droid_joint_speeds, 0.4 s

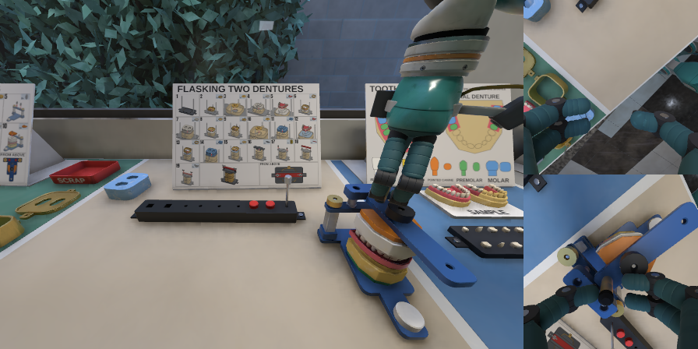R joints 67 56 -54 112 -99 97 101, 412 -180 928, 0 1 -100, -82 57 1, 23, tips 0 -20 130, 12 19 129, -12 21 130. L joints 79 102 -63 126 -73 86 -95, 328 356 1039, 0 -1 -100, -74 -67 1, 39, tips 0 28 129, 12 -28 130, -12 -28 130. Torso joints 485. Base. Head 0 28. Camera 199 0 1070, 88 0 -47, 0 -100 0

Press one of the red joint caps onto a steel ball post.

[0.00, 0.00, 0.00, 0.00, 0.00, 0.00, 0.00, 0.82, 0.000, 0.000, 0.000, 0.000, -0.015, 0.002, 0.000, -0.012, 0.001, 0.00, 0.00, 0.00, 0.00, 0.00, 0.00, 0.00, 0.69, 0.000, 0.000, 0.000, 0.000, 0.000, 0.000, 0.000, 0.000, 0.000, 0.000, 0.000, 0.000, 0.000, 0.00, 0.00]
